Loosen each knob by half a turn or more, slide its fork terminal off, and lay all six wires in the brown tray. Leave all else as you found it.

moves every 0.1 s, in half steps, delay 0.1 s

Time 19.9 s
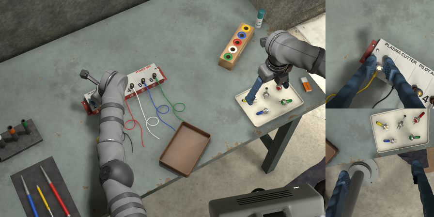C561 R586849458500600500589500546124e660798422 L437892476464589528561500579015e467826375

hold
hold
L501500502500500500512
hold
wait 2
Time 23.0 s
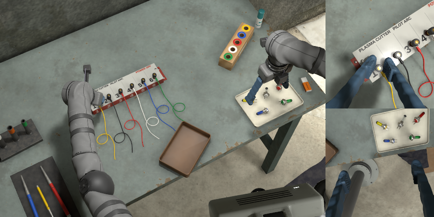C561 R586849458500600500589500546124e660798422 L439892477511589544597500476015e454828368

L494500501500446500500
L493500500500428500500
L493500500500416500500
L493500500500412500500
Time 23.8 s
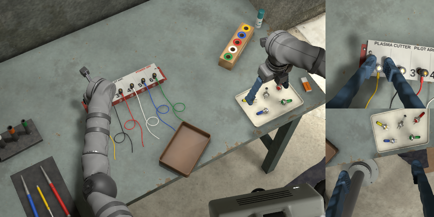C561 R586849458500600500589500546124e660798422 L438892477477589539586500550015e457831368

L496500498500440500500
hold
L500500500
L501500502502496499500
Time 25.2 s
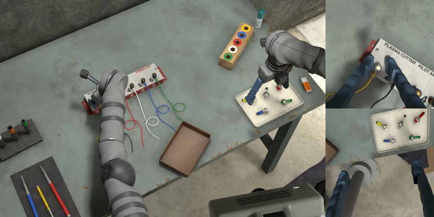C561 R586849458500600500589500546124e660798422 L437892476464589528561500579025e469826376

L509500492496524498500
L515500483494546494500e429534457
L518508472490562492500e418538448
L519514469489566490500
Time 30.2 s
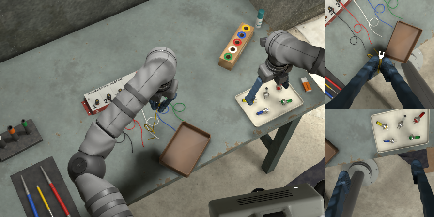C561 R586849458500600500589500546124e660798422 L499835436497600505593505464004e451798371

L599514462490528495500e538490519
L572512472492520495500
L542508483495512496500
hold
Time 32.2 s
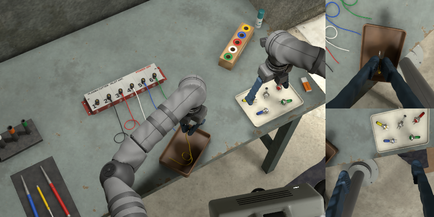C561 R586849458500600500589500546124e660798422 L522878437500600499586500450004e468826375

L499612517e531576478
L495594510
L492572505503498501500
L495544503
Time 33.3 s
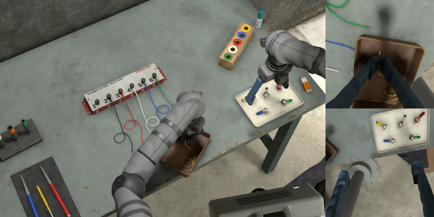C561 R586849458500600500589500546124e660798422 L522900440499600500587501450004e475841371

hold
hold
hold
L500488500
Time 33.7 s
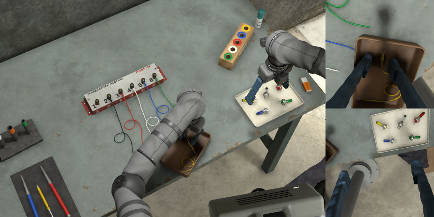C561 R586849458500600500589500546124e660798422 L522900440499600500587501450033e475841371

L500468500
L495442503502500499500
L490420506505498497500
L468412517510496496500
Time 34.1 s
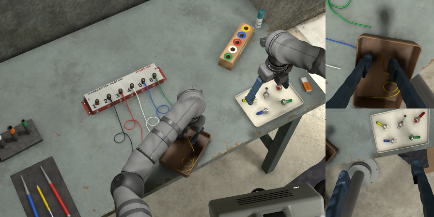C561 R586849458500600500589500546124e660798422 L522896440500600500587501450033e474839372

L442420532513494494500
L414438547516492495500
L397460557516492492500
L387478561519492493500
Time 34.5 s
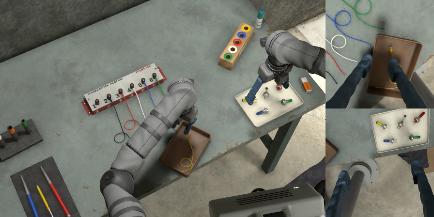C561 R586849458500600500589500546124e660798422 L514883445502600508588502453033e466833372

L383488561519492493500
L380494561519492493500
L380496561519492493500
L378498562521492492500
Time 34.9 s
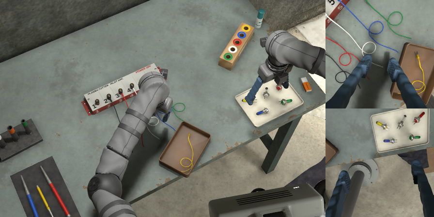C561 R586849458500600500589500546124e660798422 L494879455506598518590502457033e458833368

L381500563521492492500
L382502564521492492500
L384506568522492493500
L386510571522490493500
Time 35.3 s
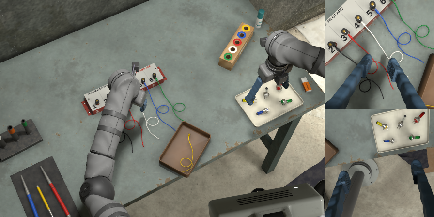C561 R586849458500600500589500546124e660798422 L474879465510595528592502462033e453833366

L391518575521490492500
L406532573521492492500
L429548563521492492500
L456558546519492493500
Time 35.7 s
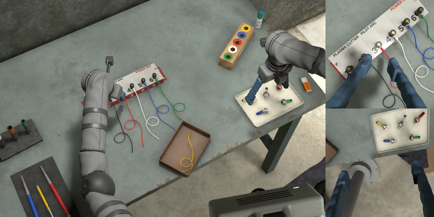C561 R586849458500600500589500546124e660798422 L456882477514591539594500466033e455828368

L476554529516492495500
L491542515512494497500
hold
hold
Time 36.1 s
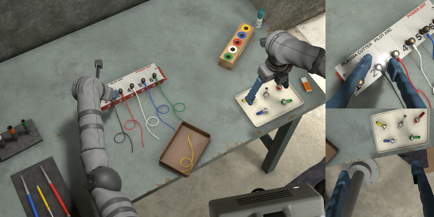C561 R586849458500600500589500546124e660798422 L450891482516587547595499470033e459828370

hold
hold
L500500500500500500467
hold
hold
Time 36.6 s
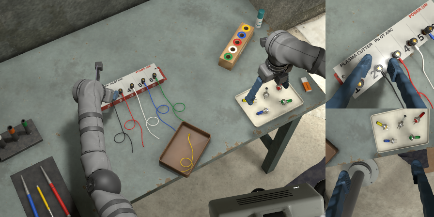C561 R586849458500600500589500546124e660798422 L450892483515586549596500471033e458830369

hold
hold
hold
L498500501500496500500
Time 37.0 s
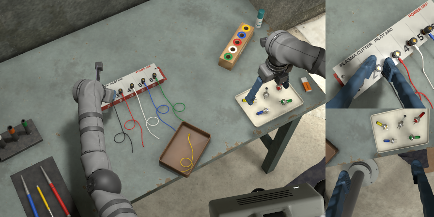C561 R586849458500600500589500546124e660798422 L450892483515586549596500470015e458830370

L497500502500480500500
L497500502501458502500
L494500501501436502500
L494500501501422502500
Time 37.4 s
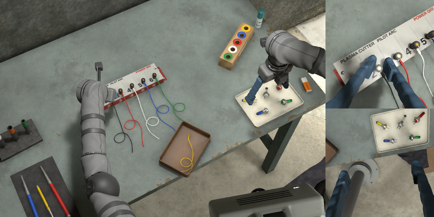C561 R586849458500600500589500546124e660798422 L450892483508586550599500485015e457832368

L493500500502414499500
L493500500502410499500
L493500500502410499500
L494500499502412499500
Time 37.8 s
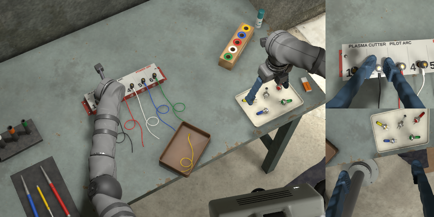C561 R586849458500600500589500546124e660798422 L448892483482586548594500534015e459836367

L494500499502418499500
L496500498502430499500
L497500499502452499500
hold
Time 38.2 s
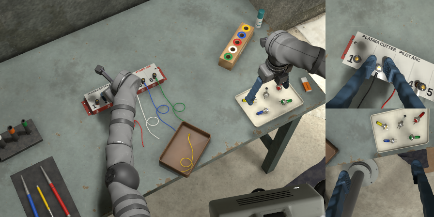C561 R586849457500600500589500546124e660798422 L447892482463586536570500572015e471831375

hold
L501500502
hold
hold
L501500502500502500512
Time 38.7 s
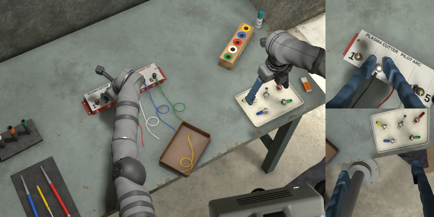C561 R586849458500600500589500546124e660798422 L447892482461586533565500576015e476827377

hold
hold
L501500502500500500500
hold
hold
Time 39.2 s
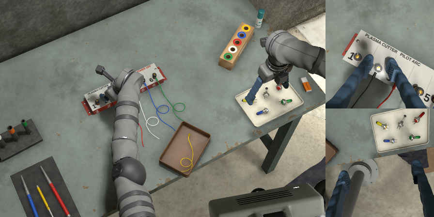C561 R586849458500600500589500546124e660798422 L448892482461586533565500576027e476827377

L500500500500514500500
L501500502500540500500
L502500503500570500500e404550449
L507500503500594500500
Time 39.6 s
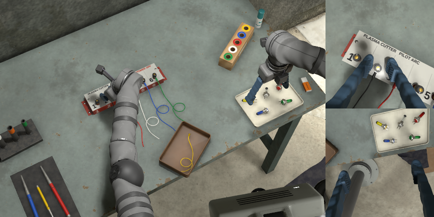C561 R586849458500600500589500546124e660798422 L448892483463586536571500571027e473830376

L508500502500608500500
L510500501502614499500
L508500502501610497500
L507500500501600497500
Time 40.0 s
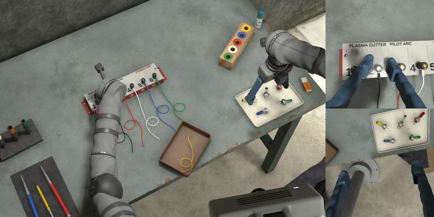C561 R586849458500600500589500546124e660798422 L449892483488586550598501521027e458836367

L507498500502578499500
L506500499502548499500
hold
hold
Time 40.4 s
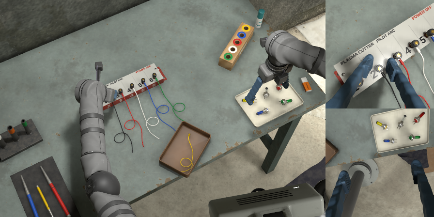C561 R586849458500600500589500546124e660798422 L450892483514586550596500474027e458831369

hold
hold
L501500502500500500473
hold
hold
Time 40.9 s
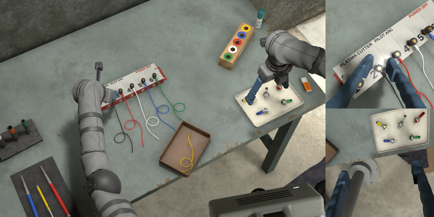C561 R586849458500600500589500546124e660798422 L450892483515586549596500471027e458830369

hold
hold
hold
L497500499500498500500
L497500499500482500500
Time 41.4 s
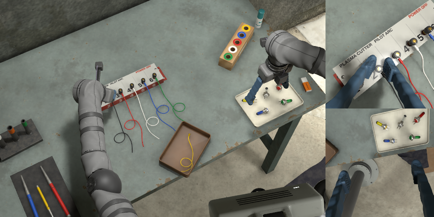C561 R586849458500600500589500546124e660798422 L450892483515586549596500471015e459830370

L496500500500460500500
L494500501500438500500
L493500500500424500500
L493500500500416500500
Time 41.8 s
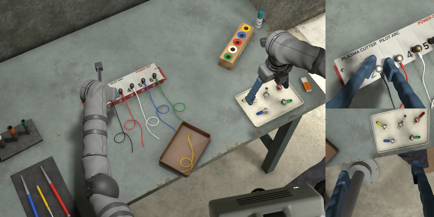C561 R586849458500600500589500546124e660798422 L449892483503586551600500494015e457834367

L492500498500412500500
L493500497502410499500
L495500496502410499500
L495500496502416499500
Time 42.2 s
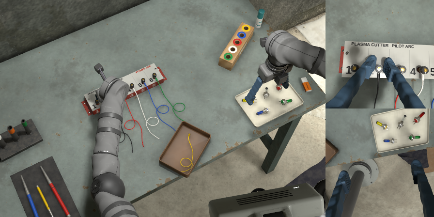C561 R586849458500600500589500546124e660798422 L448892483477586546590500544015e461835369

L498500497500426500500
L499500498500450500500
hold
hold
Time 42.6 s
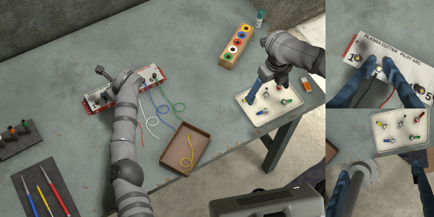C561 R586849458500600500589500546124e660798422 L447892482461586534566500575015e474828376

L503500501
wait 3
L503500501502500499512
hold
hold
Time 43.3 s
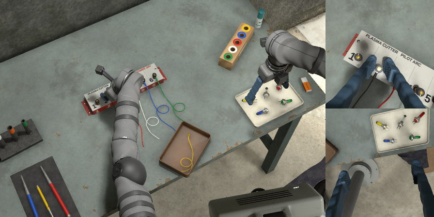C561 R586849458500600500589500546124e660798422 L447892482460586533565500576015e476827377

hold
hold
hold
L501500502500512500500
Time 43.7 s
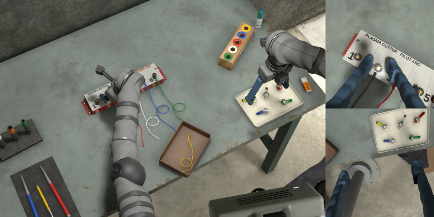C561 R586849458500600500589500546124e660798422 L448892482461586534565500576027e476828377

L502500503500538500500e443528472
L504500502500566500500
L504500502500592500500
L508500502500608500500
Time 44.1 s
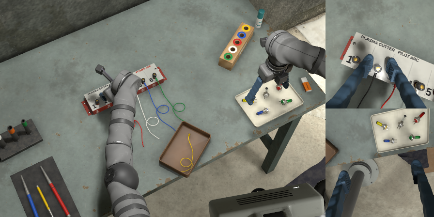C561 R586849458500600500589500546124e660798422 L448892483467586540577500564027e468832373

L508498502500614500500
L508498502500610500500
L507498500502602499500
L506500501502582499500
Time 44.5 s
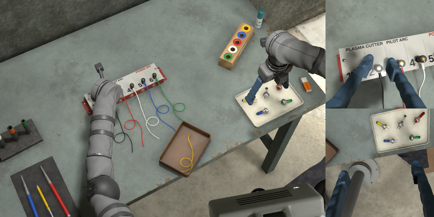C561 R586849458500600500589500546124e660798422 L449892483496586551600501507027e457835367

L504500500502552499500
hold
hold
hold
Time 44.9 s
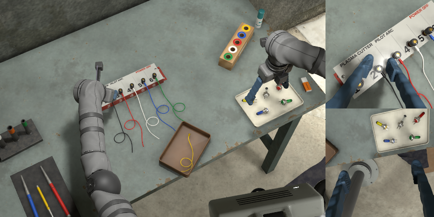C561 R586849458500600500589500546124e660798422 L450892483515586549596500471027e458830369

hold
L500500500500500500473
hold
hold
hold
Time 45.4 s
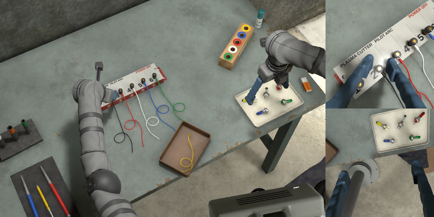C561 R586849458500600500589500546124e660798422 L450892483515586549595500470020e458830369

hold
hold
L498500501499498498500
L498500501499482498500
L496500500500462500500
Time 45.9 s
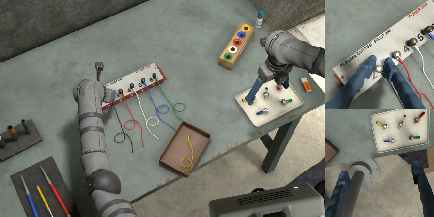C561 R586849458500600500589500546124e660798422 L450892483515586549596500471015e458830369

L494500501500440500500
L493500500500424500500
L493500500502416499500
L493500500502412499500
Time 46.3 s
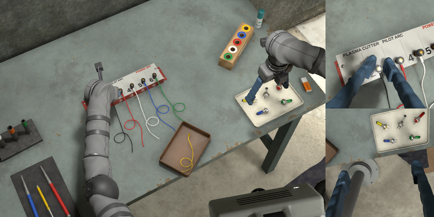C561 R586849458500600500589500546124e660798422 L449892483497586551600500505015e456835367

L494500499502410499500e543488527
L493500497502410499500
L495500496502416499500
L496500498500426500500
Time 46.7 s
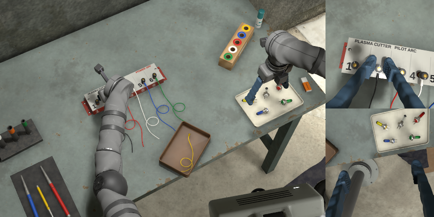C561 R586849458500600500589500546124e660798422 L448892483472586543584500554015e463834370

L499500498500448500500
hold
hold
hold
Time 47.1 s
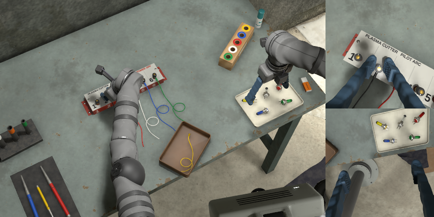C561 R586849458500600500589500546124e660798422 L447892482461586533565501576015e475827377

hold
L503500501502500499510
hold
hold
hold
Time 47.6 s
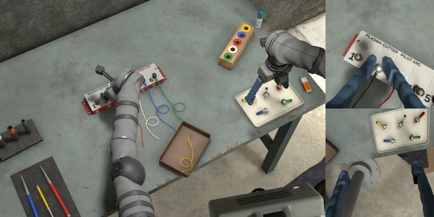C561 R586849458500600500589500546124e660798422 L447892482461586533565500576017e475827377

L500502500
L507502493495516496500
L517500485490536492500
L517506475485552488500
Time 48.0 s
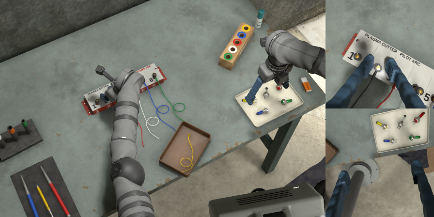C561 R586849458500600500589500546124e660798422 L448892482462586534566500575025e474828377

L519514469483560487500
L514520473482546486500
L511524479483528487500
L507516489486510490500
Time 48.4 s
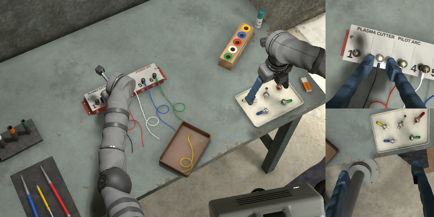C561 R586849458500600500589500546124e660798422 L451894478478591535586501552025e465833371

L506510494
L502504496496500498500
L501504497
hold
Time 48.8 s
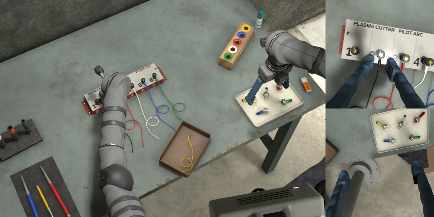C561 R586849458500600500589500546124e660798422 L452896476484594531588500548025e467831373

hold
L500504500500500500475
hold
hold
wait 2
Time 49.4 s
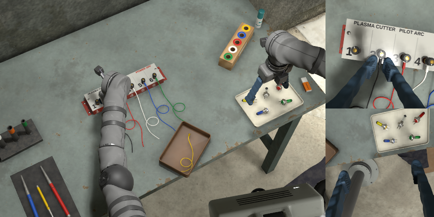C561 R586849458500600500589500546124e660798422 L452896476484594530588500548005e467831373

hold
L503500498
L505500492
L509500485
L514500477
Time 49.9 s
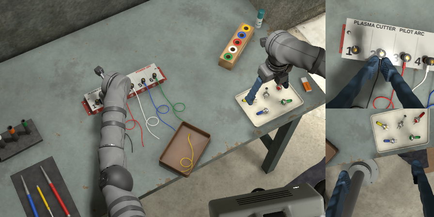C561 R586849458500600500589500546124e660798422 L452896476484594530588500548004e466832373

L517496471
L517490466e466528472
L515474467497502499500
L512452474494510501500
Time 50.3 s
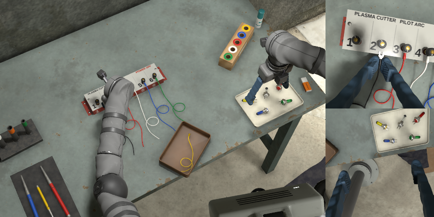C561 R586849458500600500589500546124e660798422 L455895472484594531588500548004e462838368

L510424482489518502500
L508396483486526504500
L512378481483532503500
L515366479483536503500
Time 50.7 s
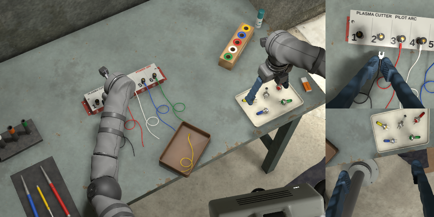C561 R586849458500600500589500546124e660798422 L457885468485595528592503540004e458836367

L522362475480536503500
L530362469482538502500
L541366463482538502500
L554378454482538502500e496432517
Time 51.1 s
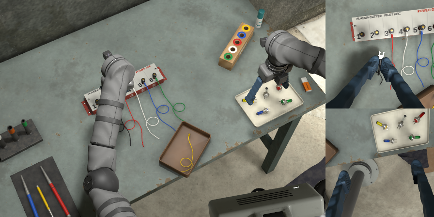C561 R586849458500600500589500546124e660798422 L460862463489597522598507520004e457826370

L571390448482538502500e486420511
L591408441484538501500e473408503
L602428434483538499500e473406498
L613448427482538497500e479412497
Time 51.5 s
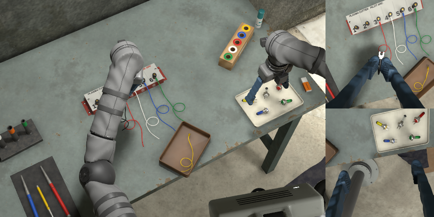C561 R586849458500600500589500546124e660798422 L471843456491598517600509498004e455814372

L619464426481538496500
L623476425482540494500
L624486427482540494500e513448506
L624496427485540495500e521462511
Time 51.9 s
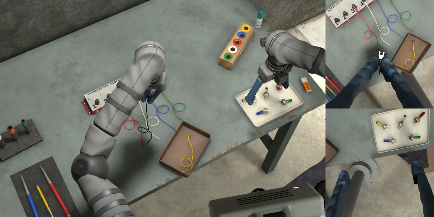C561 R586849458500600500589500546124e660798422 L490836444495599509596508475004e452801372

L619504433485536495500
L603512443487532494500
L578514456490524495500
L549510472
